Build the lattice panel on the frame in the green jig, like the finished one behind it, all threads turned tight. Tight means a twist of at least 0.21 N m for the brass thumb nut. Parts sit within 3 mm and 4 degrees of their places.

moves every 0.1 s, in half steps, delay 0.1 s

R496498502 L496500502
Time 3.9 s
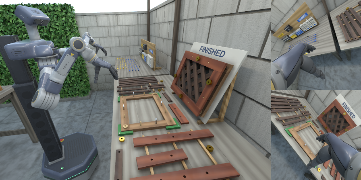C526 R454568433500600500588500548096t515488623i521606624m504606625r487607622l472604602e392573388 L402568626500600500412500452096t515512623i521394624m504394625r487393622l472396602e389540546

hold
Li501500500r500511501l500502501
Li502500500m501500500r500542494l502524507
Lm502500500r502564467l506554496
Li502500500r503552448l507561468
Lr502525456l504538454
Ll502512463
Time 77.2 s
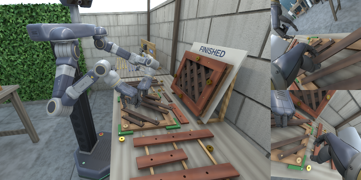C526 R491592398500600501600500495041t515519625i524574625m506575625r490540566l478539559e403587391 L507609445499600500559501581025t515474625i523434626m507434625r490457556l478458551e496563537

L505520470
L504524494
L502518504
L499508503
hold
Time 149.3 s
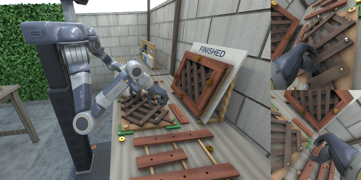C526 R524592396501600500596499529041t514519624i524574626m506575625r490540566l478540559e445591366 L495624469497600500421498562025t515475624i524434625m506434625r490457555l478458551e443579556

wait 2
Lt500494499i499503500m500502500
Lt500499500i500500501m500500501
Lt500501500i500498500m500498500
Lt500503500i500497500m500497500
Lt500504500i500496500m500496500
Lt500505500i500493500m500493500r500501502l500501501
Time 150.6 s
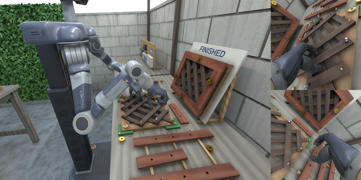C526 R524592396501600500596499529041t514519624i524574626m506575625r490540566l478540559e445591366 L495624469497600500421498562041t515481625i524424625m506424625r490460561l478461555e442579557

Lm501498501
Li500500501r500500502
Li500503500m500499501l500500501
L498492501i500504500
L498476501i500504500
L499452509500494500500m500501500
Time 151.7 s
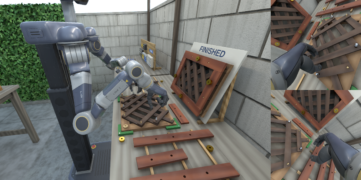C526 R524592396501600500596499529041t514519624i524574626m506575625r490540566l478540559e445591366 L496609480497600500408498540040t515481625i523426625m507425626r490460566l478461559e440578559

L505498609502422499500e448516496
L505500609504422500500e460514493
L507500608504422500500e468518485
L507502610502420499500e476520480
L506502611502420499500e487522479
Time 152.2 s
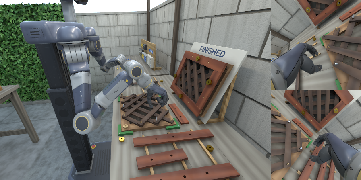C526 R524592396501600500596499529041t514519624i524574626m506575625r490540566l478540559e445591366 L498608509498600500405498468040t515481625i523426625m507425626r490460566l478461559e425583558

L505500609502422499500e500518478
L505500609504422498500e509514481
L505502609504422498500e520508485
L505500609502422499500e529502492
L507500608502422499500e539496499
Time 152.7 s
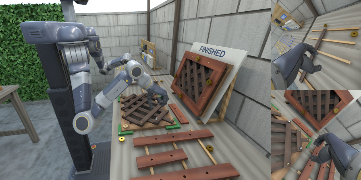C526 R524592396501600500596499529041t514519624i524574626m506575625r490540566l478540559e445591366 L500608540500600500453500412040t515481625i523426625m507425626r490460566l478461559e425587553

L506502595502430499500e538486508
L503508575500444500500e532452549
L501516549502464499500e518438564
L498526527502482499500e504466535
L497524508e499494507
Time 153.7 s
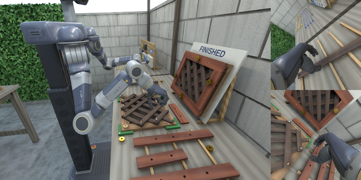C526 R524592396501600500596499529041t514519624i524574626m506575625r490540566l478540559e445591366 L502614564500600500512500401040t515481625i523426625m507425626r490460566l478461560e432578561

L497518499
L499538498500502500500
L500550500500504500500
L500554500
L497546499e492508492
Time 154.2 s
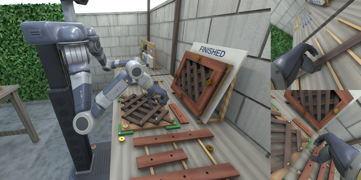C526 R524592396501600500596499529041t514519624i524574626m506575625r490540566l478540559e445591366 L502623564500600500510500401040t515481625i523426625m507425626r490460566l478461560e431581559

L497530499
L498514501
hold
hold
L499498498
Lt500495500i500504500m500505500
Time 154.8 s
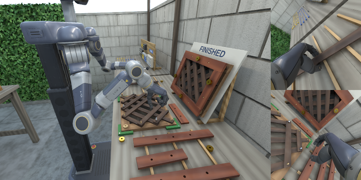C526 R524592396501600500596499529041t514519624i524574626m506575625r490540566l478540559e445591366 L502629564500600500510500401040t515481625i523426625m507425626r490460566l478461560e429582558

Li500505500m500506500
Lt500495500i500505500m500506500
Lt500495500i500505500m500506500
Lt500495500i500505500m500506500
Lt500498500i500506500m500503500
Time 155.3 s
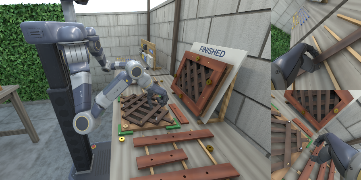C526 R524592396501600500596499529041t514519624i524574626m506575625r490540566l478540559e445591366 L502629564500600500510500401028t515475625i524432626m507433626r490460566l478461560e430582558

Lt500496499i500502499m500502499
Lt501491498i500503499m499503498r500500498l500499498
Lt501486496i499504498m499505497r500500497l501500497
Ll501499497
Lt501487497i499506499m500507498r500500497l501499497
Lr500500497
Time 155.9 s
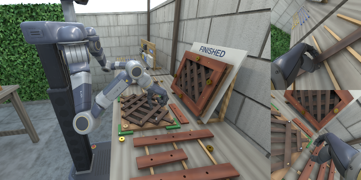C526 R524592396501600500596499529041t514519624i524574626m506575625r490540566l478540559e445591366 L502629564500600500510500401025t515474624i524433625m506433625r490460563l479461557e430582558

Li499507498l500500498
Lr500500497l500500498
hold
R499500498500498500500t501496501i500505500m500504501 Li500506499r500499497l500499498
R502504495500490500500t501491501i500510500m500510501 L497486499
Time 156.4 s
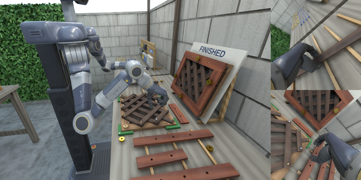C526 R524592396501600500596499529041t514519624i524574626m506575625r490540566l478540559e445591366 L502629564500600500510500401025t515474624i523434625m506434626r490460559l479460554e430582558

R509508490500478500500t500491500m500509500 L497470499
R519516479500458500500 L497448499500502500500r499499499l500499498
R527524471500440500500 L499432494500504500500
R532528467500430500500 L502424473500514500500e517478519
R535530465500426500500 L503430445500528500500r500499499e518478516
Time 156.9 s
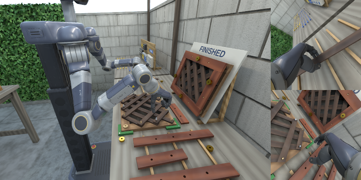C526 R528595392500600500582500557060t515509624i524584626m506584625r490540566l478540559e447587361 L502618563500600500509500400025t515474624i524434626m506434626r490459557l478458551e431580560

R535530465499426498500 L505456413500546500500e514488507
R535530465499426498500 L508482390500560500500e515496500
R536530467500424500500 L508496379500566500500e521498498
R534528468500428500500 L508498375500568500500e528496495
R528528473499440498500 L508500375497568499500e534494492
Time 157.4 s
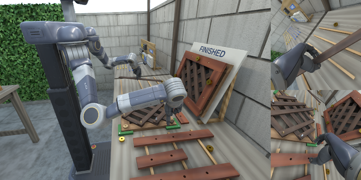C526 R539604383499600500524500597060t515509624i524584626m506585625r490540566l478540559e463573353 L504608538500600501463501407025t515474624i524434626m506434626r490458556l478458551e436577561

R519528479499454498500 L508500375497568499500e542492491
R508532488500474500500 L508500375497568499500e549490488
R502532495500490500500 L508498375500568500500e556490483
R499520498 L508498375500568500500e558488478
L508500375497568499500e556486474
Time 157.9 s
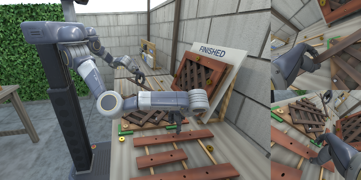C526 R544613378499600500488500599060t515509624i524584626m506585625r490540566l478540559e476565356 L507608503500600500414500449025t515474624i524434626m506434626r490458556l478458551e449574558

L509500377497568499500e559484471
L509498377499568498500e561482465
L510498376499568498500e561478459
L510500376497568499500e559476455
L511498378497568499500e558474452
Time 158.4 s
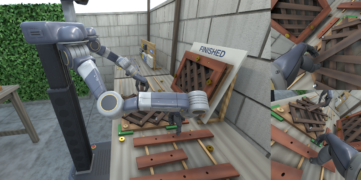C526 R544613378500600500488500599060t515509624i524584626m506585625r490540566l478540559e476565356 L509608468501600500401501513025t515474624i524434626m506434626r490458556l478458551e466569548

L509498383497564499500e553472447
L508504407497550499500e539478453
L508514436497534499500e525488466
L504522468497518499500
L501528493
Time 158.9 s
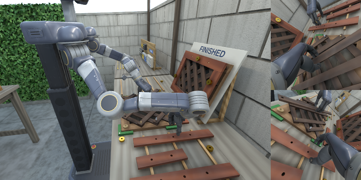C526 R544614377500600500488500599060t515509624i524584626m506585625r490540566l478540559e476565356 L511610440501600500421501561025t515474624i524434626m506434626r490458556l478458551e479563535

L502520504
L500508504
hold
hold
hold
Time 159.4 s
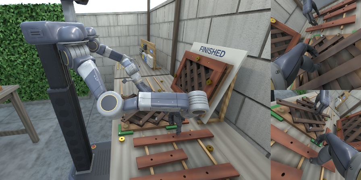C526 R544613378500600500488500599060t515509624i524584626m506585625r490540566l478540559e476565356 L512615439501600499422501563025t515474624i524434626m506434626r490458556l478458551e478565534

R496518502 L501508502498500501500
R496538502 L501516502496498502500
R496550500 L499520503
R497554499499500498500 L498520501
R497544499 L498520501
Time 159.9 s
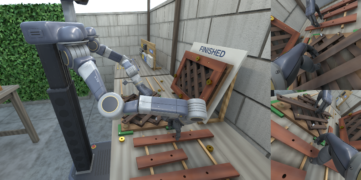C526 R544622377500600500488500599060t515509624i524584626m506585625r490540566l478540559e476567358 L512619439500600497422502562025t515474624i524434626m506434626r490458556l478458551e477567534

R498530501 L498518501
R499514503
R497502503 L497502503
hold
Li498507498m500506498r500499500
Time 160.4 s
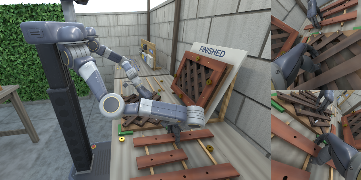C526 R544628377500600500488500599060t515509624i524584625m506585625r490540566l478540559e476569360 L512622439500600497422502562025t515474624i524434626m506434626r490458556l478458551e475569534

Rt500506500i500496500m500496500 L498500501t502486497
Ri500495500m500495500 L498506501497500503500t502484496i499508497
Rt500506500 L499514503495500504500i499508498m500507498
Rt500505500i500495500m500495500 L500510504497500503500
Ri500495500m500495500 L499502503
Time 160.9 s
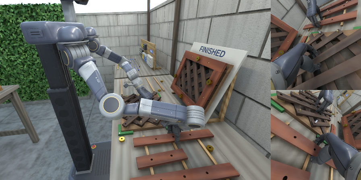C526 R544628377500600500488500599051t515514624i524580626m506580625r490540566l478540559e476569360 L512624439498600495422501562025t515474624i523434625m507434626r490457556l478458551e474570535

Rt500504500i500495500m500495500 Lt501485496
Rt500499500i500495500m500501500
R498498501t500502500i500499500m500499500 Lt501488497i499506498m499505498
R498488501t501508499i499497499m500496499r500500499l500500499 Lt500496499i500502499m500502499
R498472501t501514498i499494499m500493498r500500497l501500497 Lt500501500i500499500m500499500
R498448501t501515498i499493499m500493498 Lt500502500i500498500m500498500
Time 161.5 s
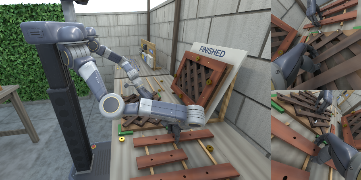C526 R544627377500600500488500599047t515515624i524577625m506577625r490540566l478540559e476569359 L512624439497600495422501562026t515475624i523434625m507434625r490457556l478458551e474570535

R495428504500504500500t501515497i500492499m500492498r500500497e494484481 Lt500503500i500496500m500496500
R489414509500518500500t501515498r500500497l500500498e478492474 Lt500504500i500495500m500495500
R479416518500532500500l500500498e461508475 L496498502t500512500i500488500m500487500r500502503l500502504
R470434526500552500500r500500497l500500498 L496484502t500519500i500486500m500485500r500503504l500501503e507488501
R464452533500568500500r500500497l501501498 L499466503t500514500r500502507l501502506e513480505
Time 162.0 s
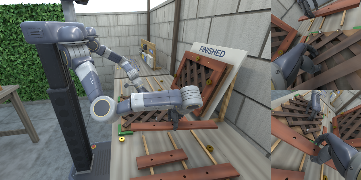C526 R541607380500600499507500600045t515516624i524576625m506577625r490540561l479540555e470568354 L512624439497600495422501562044t515483625i523424626m507424626r490458558l478459552e474570535

R462462538500574500500 L504442516500494500500t500505500l501501503e514474512
R460464539502576499500r500501497l500501498 L511428532500488500500t500498500m499499500r500500504l500500502e509472520
R460464539502576499500 L526442561500478500500r500500502l500500502e497478534
R461466541501576502500 L539468586503470501500r500500502l501501502e482488545
R463466540501574502500r499501499l500501499 L547486602503464501500r500500502l501501503e472496547
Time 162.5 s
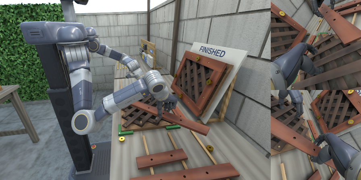C526 R531598389501600500571500571045t515516624i524576625m506576625r490541557l479541552e450582356 L517609448498600495414501551060t515491625i523416625m506416625r490460564l478460557e476564540

R465468535500568500500 L551496609503462501500e469498546
R473478524500550500500e493524529 L551500609503460501500e470500541
R482484514502530499500r500502499e500514522 L551500609503460501500e472498536
R491492508500514500500e503504507 L551500609502460499500e474496531
L551498609504460498500e479496526
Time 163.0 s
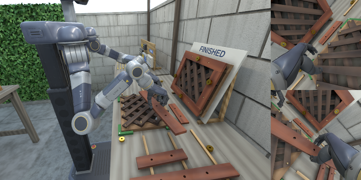C526 R524592396501600500595499530045t515516624i524576625m506576625r490543556l478542551e444590364 L531608478498600497401499517060t515491625i523416625m506416625r490460566l479461559e467563552

L548498608504460498500e483496520
L551498609504460498500e487494516
L551498609504460500500e494492511
L548498608502460499500e499490507
L546500604502462499500e502490504
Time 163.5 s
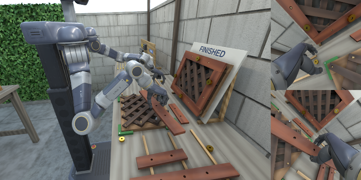C526 R524592396500600500595500530045t515516624i524576625m506576625r490543556l478542551e445590364 L546608509499600499402499478060t515491625i523416625m506416625r490460566l479461559e463562558

L542498595502466499500e506490499
L531498567502476499500e510492498
R497498499 L519498540501484497500e507496497
L508498518
L500498504502498499500
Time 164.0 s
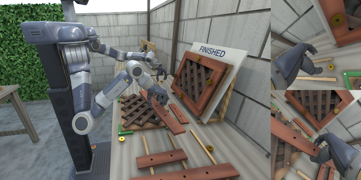C526 R524592396500600500595500530045t515516624i524576625m506576625r490543556l478542551e445590364 L555608528500600499411500455060t515491625i523416625m506416625r490460566l479461559e464559559

hold
hold
hold
hold
hold
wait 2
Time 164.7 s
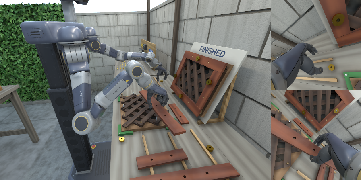C526 R524592396500600500595500530045t515516624i524576625m506576625r490543556l478542551e445590364 L555608528500600500411500455060t515491625i523416625m506416625r490460566l479461559e464559558

B499497496
B497488484
L498498496 B493475467
B490463452
B487455442
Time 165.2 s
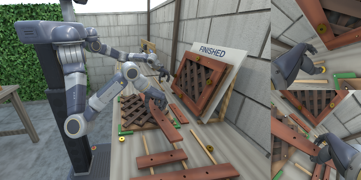C526 R519591382500600499597500523045t515516624i524576625m506576625r490543556l478542551e439590357 L559609512500600499408500461060t515491625i523416625m506416625r490460566l479461559e468559550

B486451436
B485451436
R497496508500500500500t500515498m500493499 B487456441
B489463451
B492474464
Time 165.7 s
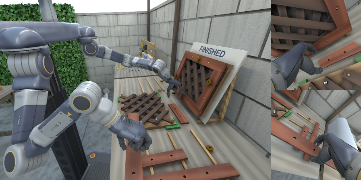C526 R492592329500600500600500500045t515516624i524576625m506577625r490543556l478542551e410590325 L562608445500600501401500484060t515491625i523416625m506416625r490460566l479461559e483559506

B496486481
hold
hold
hold
hold
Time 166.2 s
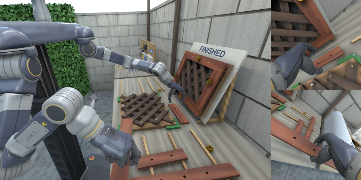C526 R486592321500600500600500495045t514516624i524576625m506577625r490543556l478542551e400590318 L561609434500600500401500488060t515491625i523416625m506416625r490460566l479461559e486559493

hold
hold
hold
hold
hold
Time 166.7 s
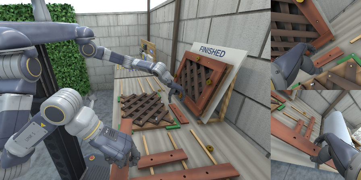C526 R486592320500600500600500495045t514516624i524576625m506577626r490543556l478542551e400590318 L561608433500600500401500488060t515491625i523416625m506416625r490460566l479461559e486559493

hold
R496500517
R493502535500498500500
R491506567500496500500
R490510595500496500500
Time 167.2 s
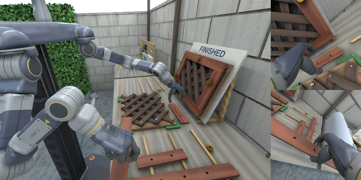C526 R485592325500600500600500496045t514516624i524576625m506577626r490543556l478542551e401591319 L561608433500600500401500488060t515491625i523416625m506416625r490460566l479461559e486559493

R489514613500496500500t502515497e510520539
R489514618500496500500e513518536
R488514620500494500500e519516535
R488514620500494500500e526512530
R487514618500494500500e532508523
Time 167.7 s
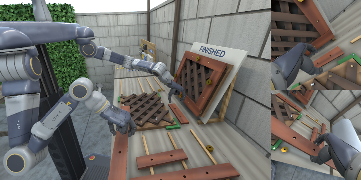C526 R483597357500600499600500500045t515516624i524576625m506577626r490543556l478542551e404596330 L561608433500600500401500488060t515491625i523416625m506416625r490460566l479461559e486559493

R487514618e543504519
R489514618503496501500e555500518
R489516618503494501500e567496519
R487516618500494500500e576492524
R487514618500494500500e582486535
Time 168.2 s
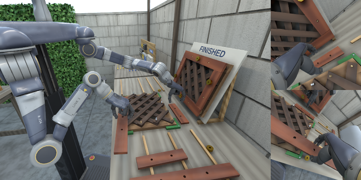C526 R480601390499600500600501505045t515516624i524576625m506577626r490543556l478542551e417597336 L561609433500600500401500488060t515491625i523416625m506416625r490460566l479461559e486559493

R488512620502494499500e584482545
R486514621502494499500e580478555
R485514619502494499500e574476566
R487514618502494499500e563474576
R488514614502494499500e550472577
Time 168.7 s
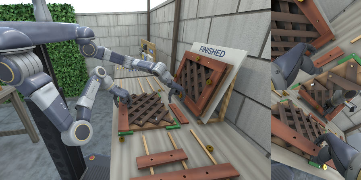C526 R478605423500600499600500509045t515516624i524576625m506577626r490543556l478542551e439592350 L561609433500600500401500488060t515491625i523416625m506416625r490460566l479461559e486559493

R487514603502494499500e537474571
R490518574
R492522543
R496516517503498501500
R497506503
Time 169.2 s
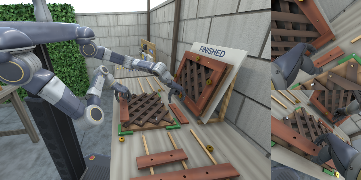C526 R476611444500600500599500512045t515516624i524576625m507577626r490543556l478542551e448586366 L561609433500600500401500488060t515491625i523416625m506416625r490460566l479461559e486559493

R498500501
hold
R497498499
hold
hold
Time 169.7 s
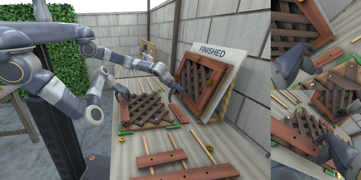C526 R476611444499600500599501513045t515516624i524576625m506577626r490543556l478542551e447587367 L561609433500600500401500488060t515491625i523416625m506416625r490460566l479461559e486559493

hold
R498498496
R498498494
hold
hold
